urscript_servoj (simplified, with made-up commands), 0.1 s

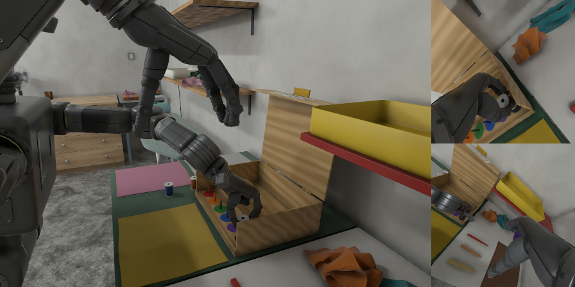R joints 157 77 -95 112 102 -104 37, 347 -366 408, 0 0 -100, 100 0 0, 96, tips 15 -12 123, 21 106 124, 4 106 125, -13 107 122, -28 104 102. L joints 92 -11 -92 68 50 -78 79, 543 -179 77, 1 0 -100, -100 9 -1, 24, tips 16 -25 125, 24 -64 126, 6 -65 125, -10 -43 56, -22 -42 51. Torso joints 218. Base. Camera 255 -709 492, 35 88 -32, 93 -37 -1
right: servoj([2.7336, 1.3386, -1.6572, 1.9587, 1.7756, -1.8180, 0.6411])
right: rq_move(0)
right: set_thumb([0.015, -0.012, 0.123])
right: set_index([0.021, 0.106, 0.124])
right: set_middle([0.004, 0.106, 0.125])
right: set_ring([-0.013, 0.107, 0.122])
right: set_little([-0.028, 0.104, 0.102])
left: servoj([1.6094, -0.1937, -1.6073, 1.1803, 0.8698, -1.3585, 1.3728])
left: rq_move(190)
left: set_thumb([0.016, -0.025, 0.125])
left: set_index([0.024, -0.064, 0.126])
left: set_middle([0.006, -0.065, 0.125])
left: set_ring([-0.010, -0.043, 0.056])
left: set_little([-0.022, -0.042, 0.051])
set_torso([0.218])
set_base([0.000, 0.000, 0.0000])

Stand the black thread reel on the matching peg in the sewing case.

left: servoj([1.5983, -0.1950, -1.6137, 1.1757, 0.8603, -1.3503, 1.3762])
left: rq_move(230)
left: set_thumb([0.016, -0.037, 0.122])
left: set_index([0.023, -0.059, 0.124])
left: set_middle([0.006, -0.058, 0.122])
left: set_little([-0.021, -0.042, 0.051])
set_base([0.000, 0.000, -0.0002])
